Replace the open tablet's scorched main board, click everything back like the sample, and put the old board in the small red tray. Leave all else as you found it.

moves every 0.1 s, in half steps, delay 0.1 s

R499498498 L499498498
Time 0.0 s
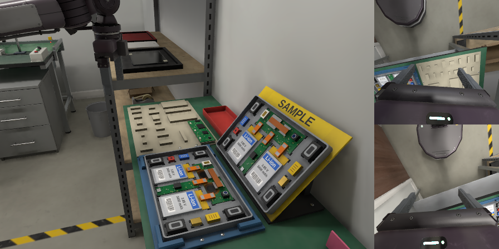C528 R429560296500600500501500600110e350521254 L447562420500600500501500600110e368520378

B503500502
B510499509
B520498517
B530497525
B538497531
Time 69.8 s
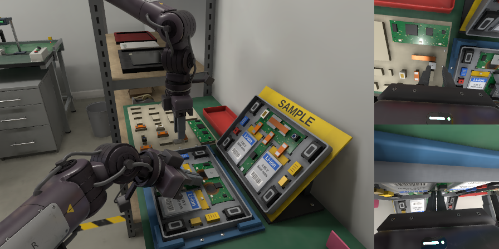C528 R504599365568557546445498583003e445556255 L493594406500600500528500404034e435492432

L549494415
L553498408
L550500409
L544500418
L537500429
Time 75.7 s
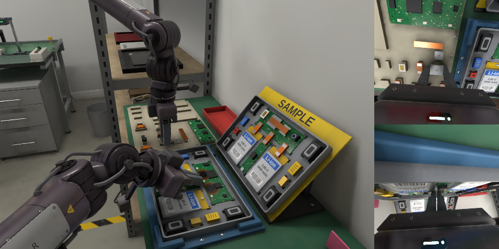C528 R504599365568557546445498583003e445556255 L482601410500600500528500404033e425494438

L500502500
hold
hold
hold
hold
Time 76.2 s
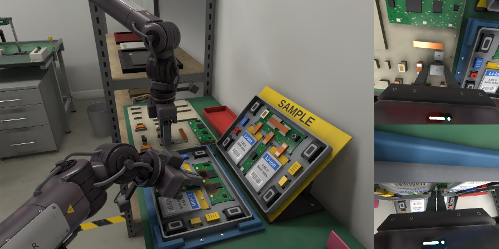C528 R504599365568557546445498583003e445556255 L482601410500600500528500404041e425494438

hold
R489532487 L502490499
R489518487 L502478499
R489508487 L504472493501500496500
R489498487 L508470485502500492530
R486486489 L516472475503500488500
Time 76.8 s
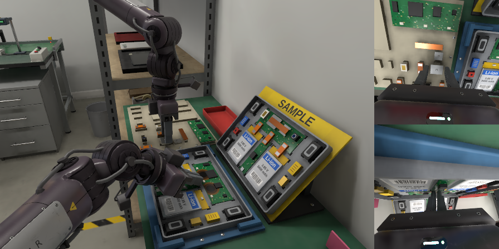C528 R504599364566560545445499583003e445556254 L483597410501600500528500404041e424492439

R484476488 L528478461505500487500
R472474489e504492493 L541488450505500487500
R458484488 L553494443506500485500
R456500486 L560498436504500482500
R462514489 L561500432504500482500
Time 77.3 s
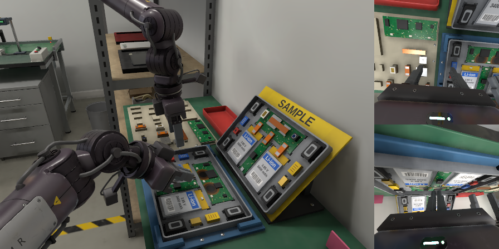C528 R497594361565561544444500583003e445555251 L494593397515599504528500404071e432492434

R477516493 L557500431506500483500
R491516496 L556500429507500481500e550510454
R496516499 L551498432505500481500e546506451
R498514500 L544498436504500482500e539508456
R497520497 L532500444504500484500
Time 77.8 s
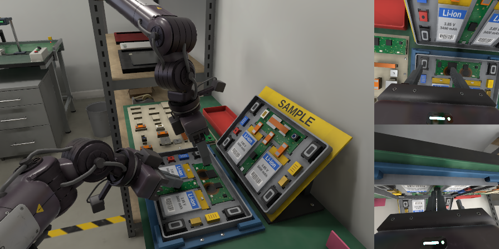C528 R493597361566561544445499583003e443556251 L509593379531595509528500404071e445495422

R497526495 L522502450504500484500
R497526495 L515504460503500486500
L511508472504500491500
L506508483
L501508494500500498500
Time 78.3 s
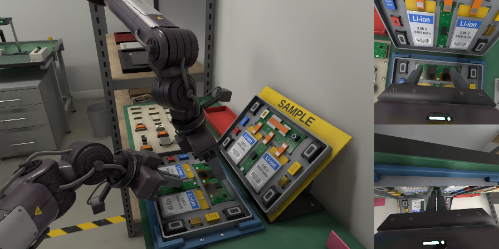C528 R493597361567559545445499583003e443556251 L514594368541590512528500404071e449498415

L500506500
hold
hold
hold
hold
L498508500
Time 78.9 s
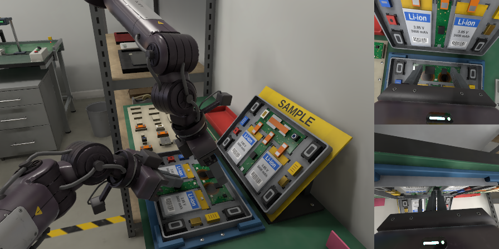C528 R493597361567559545445499583003e443556251 L515595367542590512528500404071e449498415

L498518500
L498522500
L500516500
L501510502
L500508502
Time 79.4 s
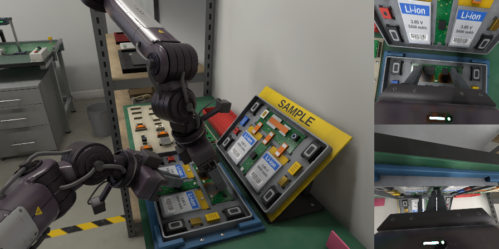C528 R493597361567559545445499583003e443556251 L515600367542590512528500404071e449501414

hold
hold
L498502500500500500481
hold
hold
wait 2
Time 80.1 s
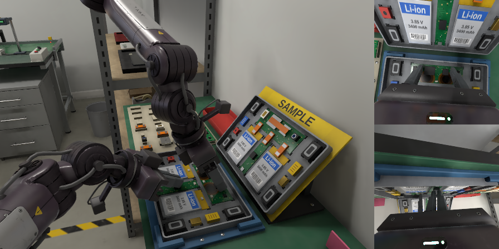C528 R493597361567559545445499583003e443556251 L515600368542590512528500404064e449501414

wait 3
L498498500
L498492500
L500480500
L500472500
L500470500
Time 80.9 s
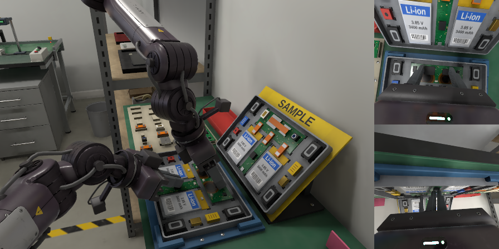C528 R493597361567559545445499583003e443556251 L514597368542590512528500404063e449499415

L500472500
L500484500
hold
hold
L497500514
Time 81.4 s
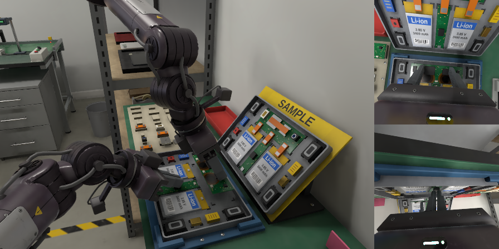C528 R493597361567559545445499583003e443556251 L514593368542590512528500404063e449497416

L490500533
L482498559
L476498585
L471500598e442482562
L470500602e436480561
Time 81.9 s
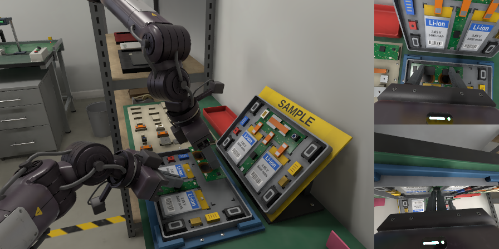C528 R493597361567559545445499583003e443556251 L510592383542590512528500404063e438494428

L472500602e433482556
L472500600500498500500e433486550
L475498589e442486538
L480498575e451494525
L493500564e467494517
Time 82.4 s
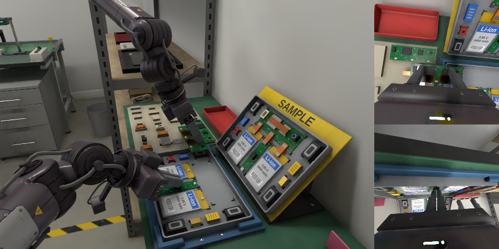C528 R493597361567559545445499583003e443556251 L503592409542590512529500404063e421491441

L502500560500498500500e477496511
L515498557
L525498551
L535500545502498500500
L546500542
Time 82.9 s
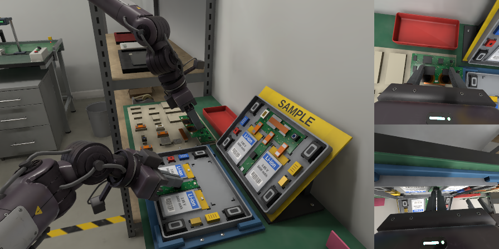C528 R493597361567559545445499583003e443556251 L506592425542590513530500405063e419490442

L560498541
L570498541500498500500
L571500539
L565500536
L553500529
